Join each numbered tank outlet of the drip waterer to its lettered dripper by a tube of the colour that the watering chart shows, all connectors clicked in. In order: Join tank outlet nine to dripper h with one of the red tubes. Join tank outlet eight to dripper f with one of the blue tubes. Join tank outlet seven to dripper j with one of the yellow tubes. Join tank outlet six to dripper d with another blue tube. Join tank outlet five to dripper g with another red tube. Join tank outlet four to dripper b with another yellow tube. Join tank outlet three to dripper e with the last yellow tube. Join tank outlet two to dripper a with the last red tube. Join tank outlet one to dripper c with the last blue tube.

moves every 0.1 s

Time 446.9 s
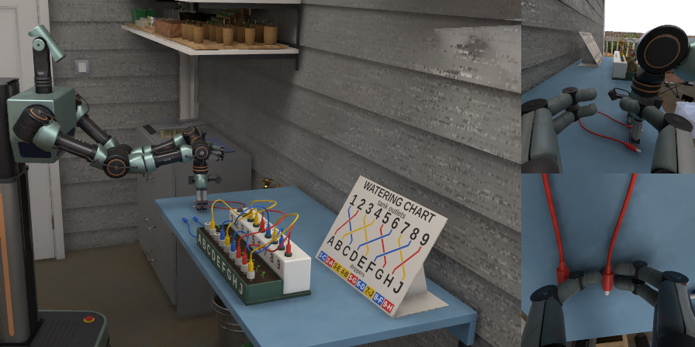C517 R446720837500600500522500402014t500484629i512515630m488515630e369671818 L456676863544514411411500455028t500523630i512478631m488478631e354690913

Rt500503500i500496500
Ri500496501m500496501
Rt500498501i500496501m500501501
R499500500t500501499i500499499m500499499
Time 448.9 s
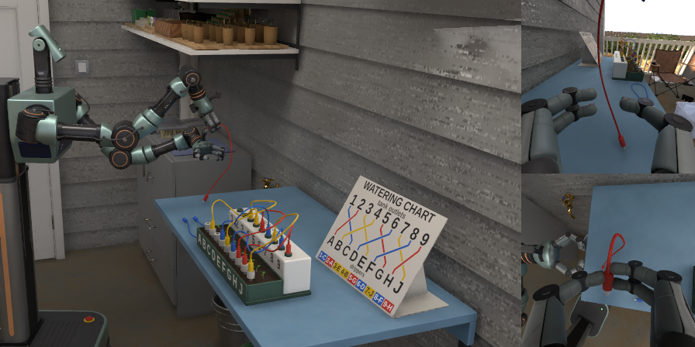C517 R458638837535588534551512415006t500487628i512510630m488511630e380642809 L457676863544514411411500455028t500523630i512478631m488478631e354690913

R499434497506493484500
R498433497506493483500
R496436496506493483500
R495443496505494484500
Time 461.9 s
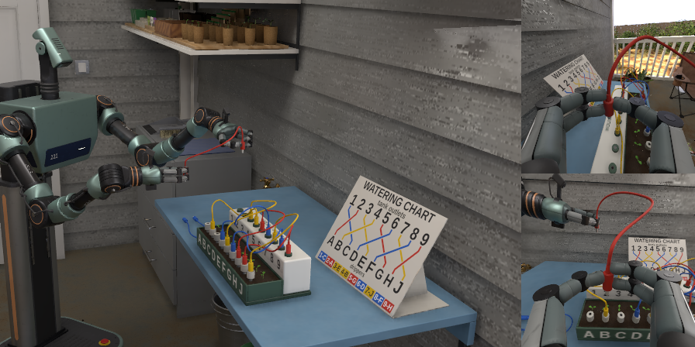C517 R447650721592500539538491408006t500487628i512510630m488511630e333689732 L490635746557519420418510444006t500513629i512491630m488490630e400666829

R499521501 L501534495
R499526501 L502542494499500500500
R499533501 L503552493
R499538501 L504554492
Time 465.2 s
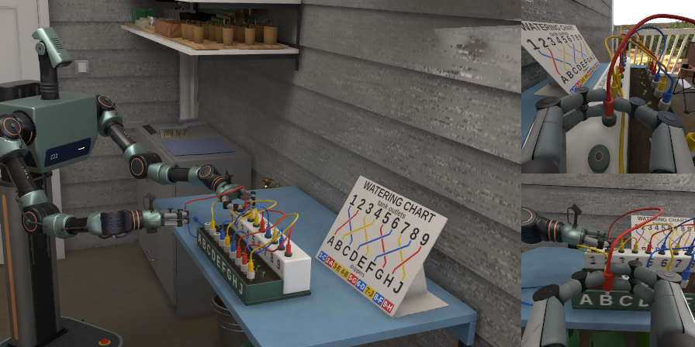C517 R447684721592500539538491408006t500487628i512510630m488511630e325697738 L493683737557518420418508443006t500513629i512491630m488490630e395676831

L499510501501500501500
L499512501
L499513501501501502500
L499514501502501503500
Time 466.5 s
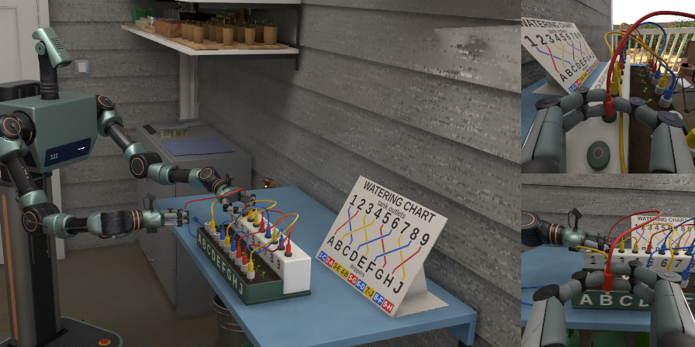C517 R447684721592500539538491408006t500487628i512510630m488511630e325697738 L493685737557518420418509444006t500513629i512491630m488490630e395676831

hold
L498501501t500492494i500505496m500507496
R499498501 L498499501t500502499i500495499m500496499
Lt500509500i500489500m500489500
Lt500510501i500488501m500489501
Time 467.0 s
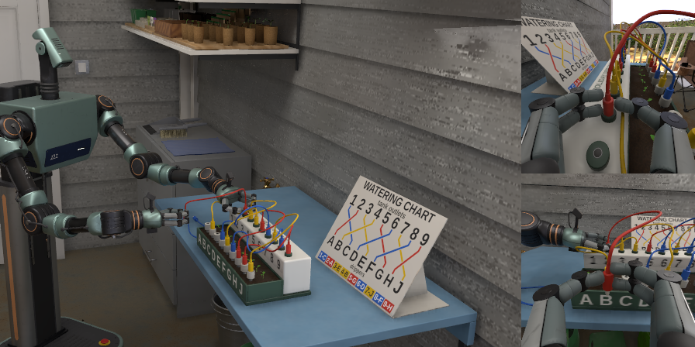C517 R447684721592500538538491408006t500487628i512510630m488511630e325697738 L493686737557519420418508444018t500518629i512484629m488483630e395676831

L497496504m500491501
R498498503 L495493506m500497501
R497498509 L493489509t500501500m500499500
R496499518 L492485510t500499500
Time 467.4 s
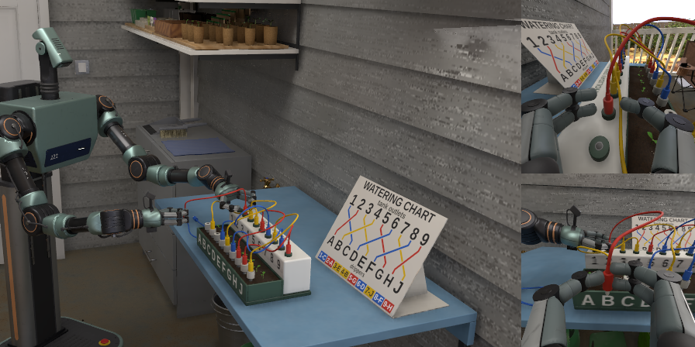C517 R447684723592500539538491408006t500487628i512510630m488511630e325698738 L492683740557519420418508444029t500524630i512478630m488478631e393679832

R497499528 L491476511t500499500
R501498532499500499500 L491470512
R516501529 L488466516
R531504522500501499500 L484466521
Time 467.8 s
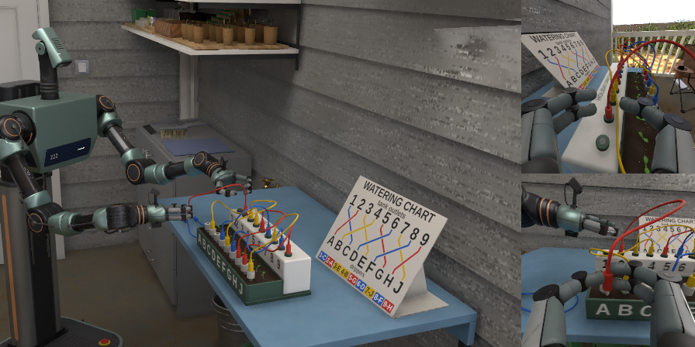C517 R451684734592499538538490408006t500487628i512510630m488511630e326701747 L488671745557518420418508444028t500523630i512478630m488478631e391683833

R534505517 L480472527
R527504515500500500500 L477479530
R519502513 L476484531
R513500511499499501500 L477485530500500500500
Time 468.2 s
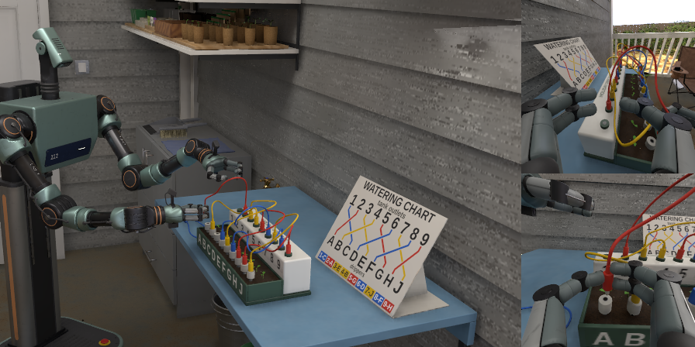C517 R462686740592499538538490408006t500487628i512510630m488511630e335696751 L479663757557519420418508444028t500523630i512478630m488478630e385690837

R507500507 L480489526
L485492519
L492496509
L497498503
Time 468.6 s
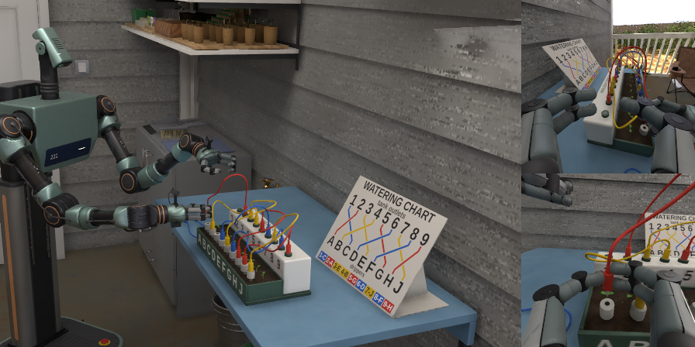C517 R463686741592500539539490408006t500487628i512510630m488511630e337694751 L474660764557519420418508444028t500523630i512478630m488478630e383694841

hold
hold
R499502500
R499506499501500499500
R499508499
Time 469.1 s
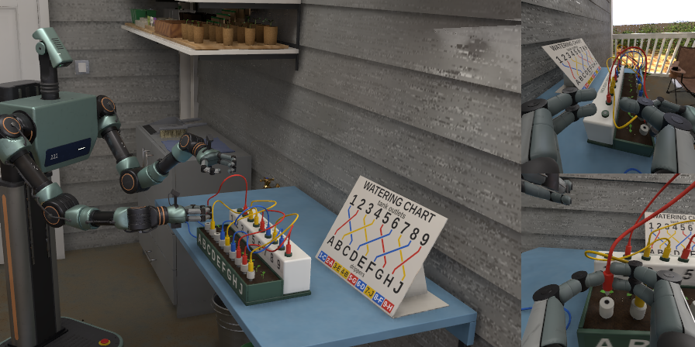C517 R463688740592499539539490408006t500487628i512510630m488511630e337694751 L474660764557519420418508444028t500523630i512478630m488478630e383694841

R499507500
R499507501
R499506501
R499507501500500501500
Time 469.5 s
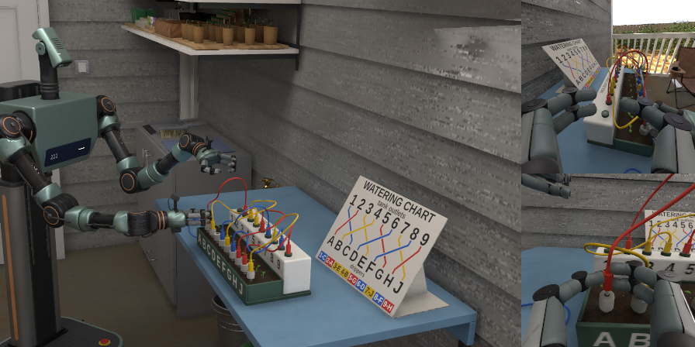C517 R463691740592499539538490408006t500487628i512510630m488511630e337694751 L474660764557519420418508444028t500523630i512478630m488478630e383694841

R499507500
R499509500500500501500
R500511500500500502500
R500511500
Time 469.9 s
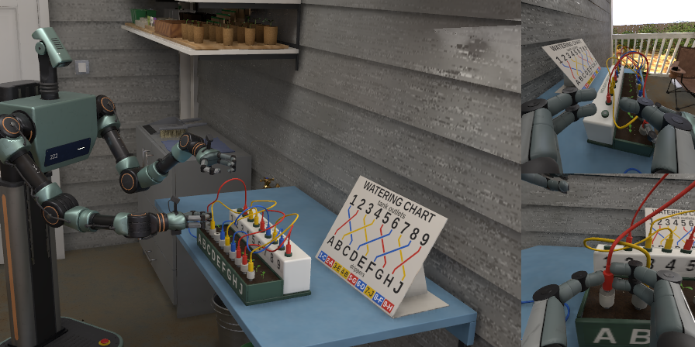C517 R463693740592500538538490408006t500487628i512510630m488511630e337694751 L474660764557519420418508444028t500523630i512478630m488478630e383694841

R500513500
R500515500500500503500
R500515500 L501500500
R499512500500500500500
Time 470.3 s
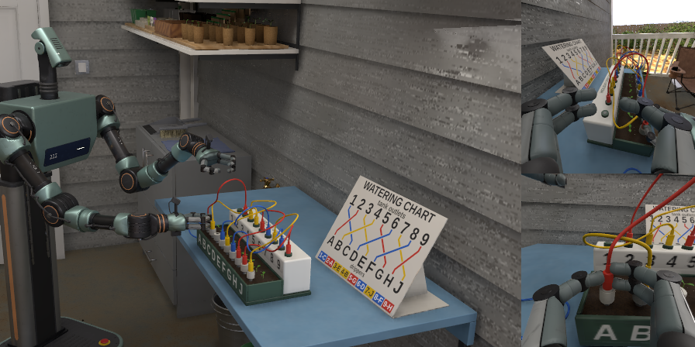C517 R463694740592501538538491408006t500487628i512510630m488511630e337694751 L474660764557519420418508444028t500523630i512478630m488478630e383694841

R499512500502499498500
R499508500501499499500
R499505500500500501500
R499504500
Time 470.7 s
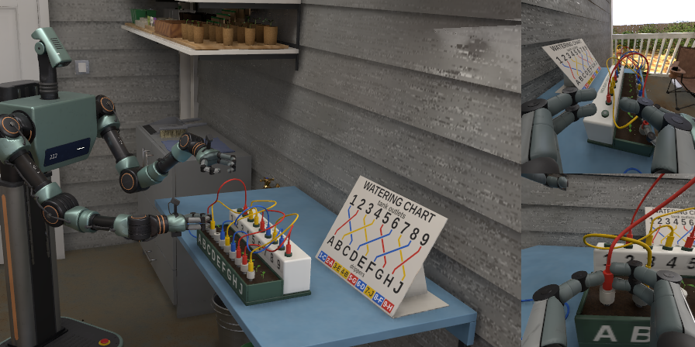C517 R463694740592499538538491408006t500487628i512510630m488511630e337694751 L474660764557519420418508444028t500523630i512478630m488478630e383694841

hold
hold
R499502500i500489495 L496505507502503499500
R498500500t500508495i500494496m500493496 L492512514503507498500
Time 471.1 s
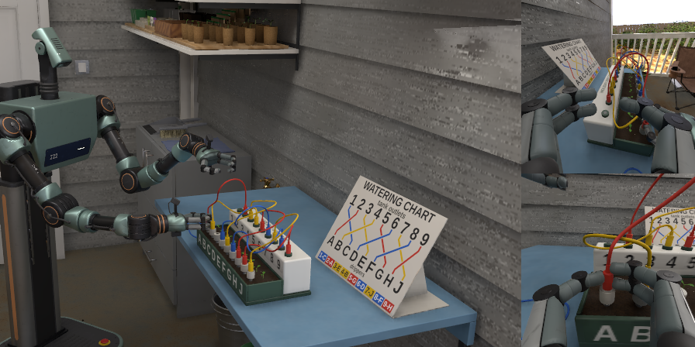C517 R463694740592499538538491408006t500487628i512510630m488511630e337694751 L474661765556519419417509445028t500523630i512478630m488478630e383695842

R493499497t500499499i500503499m500502499 L488522520504512498500
R486498494t500493502i500509500m500507500 L484529520505516499500
R477496490t500492502i500509501m500508500 L484539515505521503500
R470493487t500494501i500507501 L486548508504524507500
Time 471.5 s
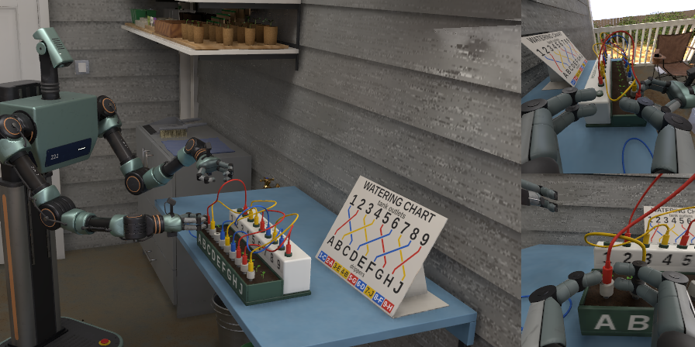C517 R459694738592500538538491408017t500482630i512516630m488516630e333697751 L468673772538524411407513464028t500523630i512478630m488478631e385699856

R461493483 L487547500500524508500
R456493481500499501500i500501500m500501500 L486539495496522507500
R463490481501498508500 L485526492494518505500
R478486485503496517500 L487514493493512503500
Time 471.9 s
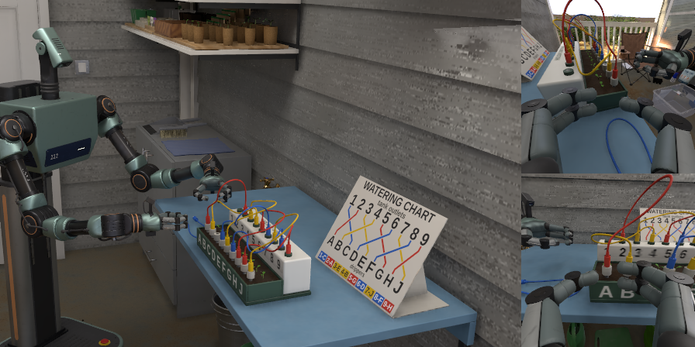C517 R443691731592504539539493408023t500479630i512519631m488520631e320703746 L462689771507524403400503494028t500523630i512478630m488478631e389697861

R495483485505498525500 L492507496
R507481485506502529500 L497503499
R512473485507507531500 L499500500500501500500
R512463487508511531500
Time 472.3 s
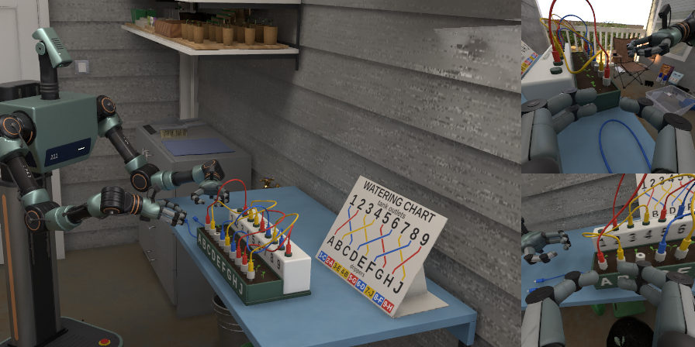C517 R444684725585535539536517408023t500479630i512519631m488520631e329694737 L460692769501520402400501499028t500523630i512478630m488478631e389697860

R509451490508516529500 L499498501
R506444494509519528500
R503445497510522526500
R502455500510524523500
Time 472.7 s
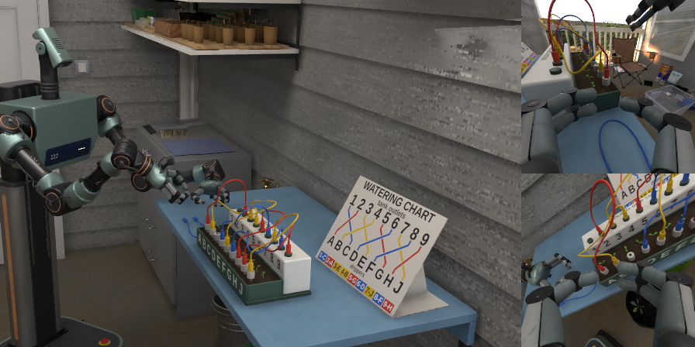C517 R447665721574562526502537407023t500479630i512519631m488520631e347676735 L460691769501520402400501500028t500523630i512478630m488478631e389697860

R502464502509526522500
R502475504508527521500
R502484506507529520500
R502492508505529518500
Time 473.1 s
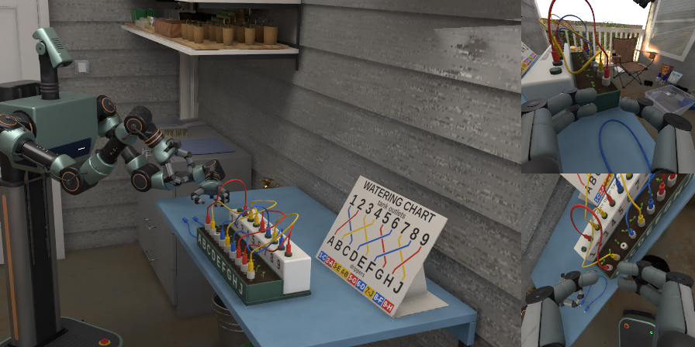C517 R448654722560580509455542421023t500479630i512519631m488519631e358660741 L460691769501520402400501500028t500523630i512478630m488478631e389697860

R501495510503528516500
R500496511501526514500
R499496510499522511500
R498496508498516508500
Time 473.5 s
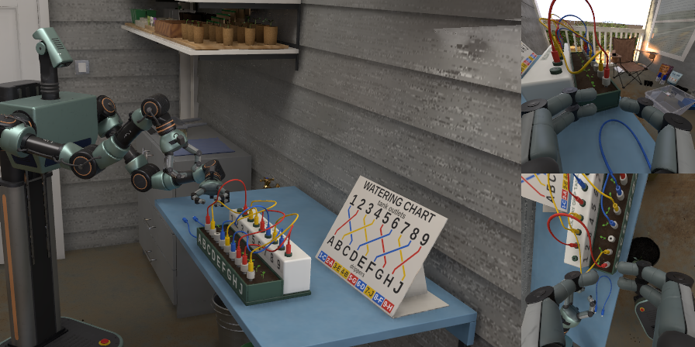C517 R448653725543590492423532445023t500479630i512519631m488519631e364650749 L460691769501520402400501500028t500523630i512478630m488478631e389697860

R497497504499508504500
hold
hold
hold
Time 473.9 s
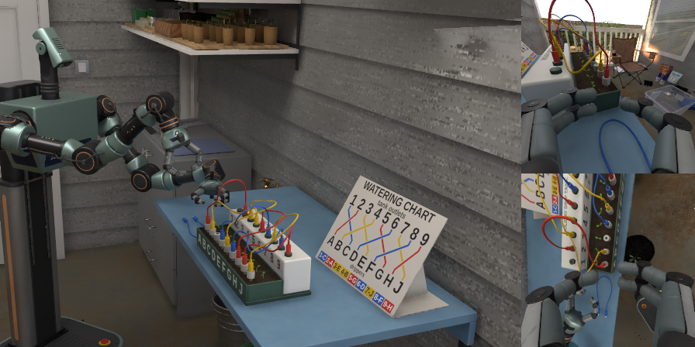C517 R448652726538592489418528450023t500479630i512519631m488519631e365647751 L460691769501520402400501500028t500523630i512478630m488478631e389697860

R499499501500500500500
hold
B498501504
R498499500 B491502516
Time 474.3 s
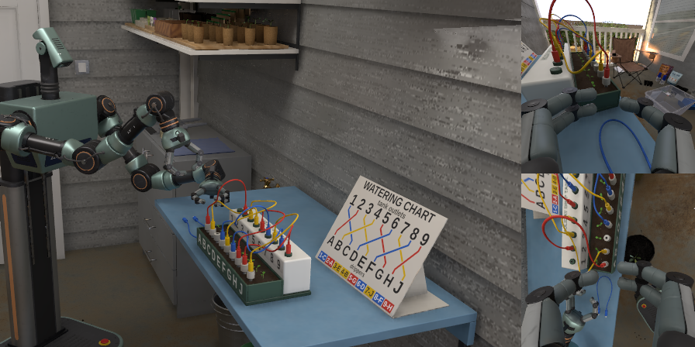C517 R448652727538592489418528450023t500479630i512519631m488519631e365647751 L460691770501520402400501499028t500523630i512478630m488478631e389697861

B482505534
B473506550
B466508563
B462508569
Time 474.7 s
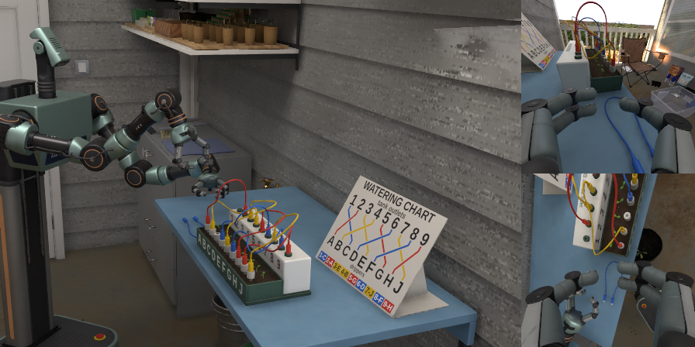C517 R452652753540592494425528440023t500479630i512519631m488519631e367648767 L459692797514520403401501486028t500523630i512478630m488478631e376697878

B463509567
B466508562
B472506553
R500500497 B482504536
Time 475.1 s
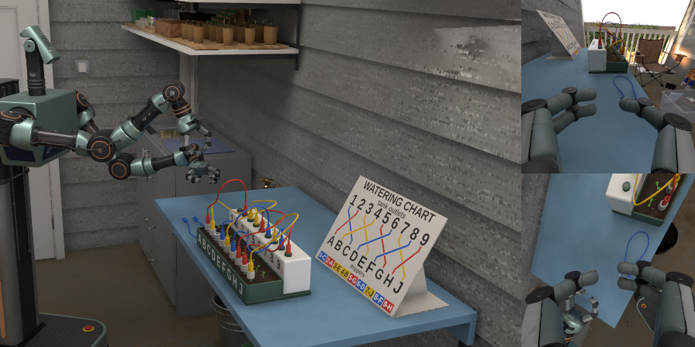C517 R451652791540592501437528428023t500479630i512519631m488519631e366647789 L450691836530519407405501469028t500523630i512478630m488478631e356697900

B491502519
hold
hold
hold
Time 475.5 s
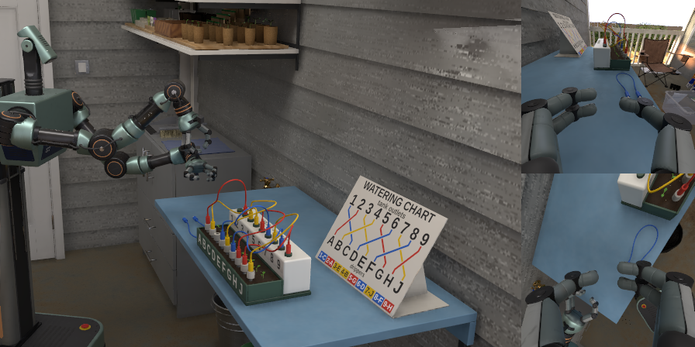C517 R452652797540592502439528426023t500479630i512519631m488519631e365647792 L449692842534520408406501466028t500523630i512478630m488478631e352697903

hold
hold
hold
hold
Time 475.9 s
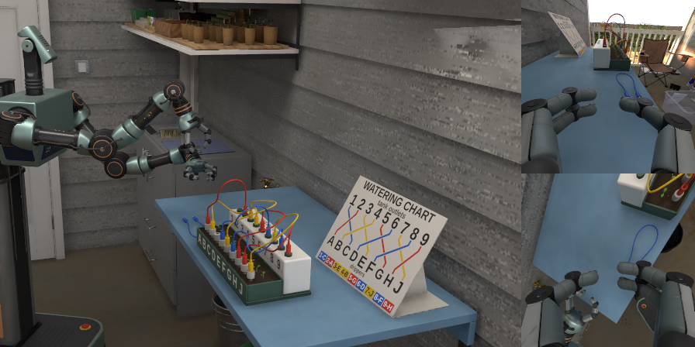C517 R451652797540592502439528426023t500479630i512519631m488519631e365647792 L449691842534520408406501466028t500523630i512478630m488478631e351697903

hold
hold
hold
R497508500501502502500 L499501495497500499500
